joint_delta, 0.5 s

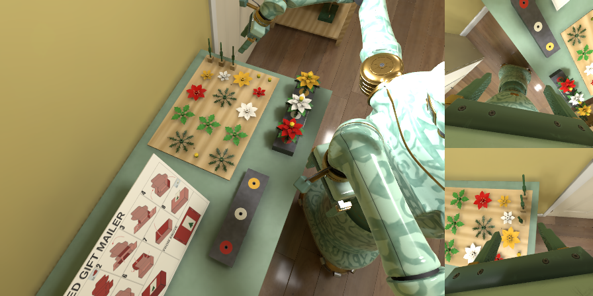R joints 85 114 -73 106 -109 66 0, 405 -642 906, 47 -19 -87, -37 -93 0, 77. L joints 137 18 -84 102 -99 122 -133, 411 28 1071, 0 0 -100, 0 -100 0, 110. Torso joints 185. Base. Camera 658 184 1696, -7 -45 -89, -97 24 -4

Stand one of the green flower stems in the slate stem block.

R496484476487497470514491 B500500500
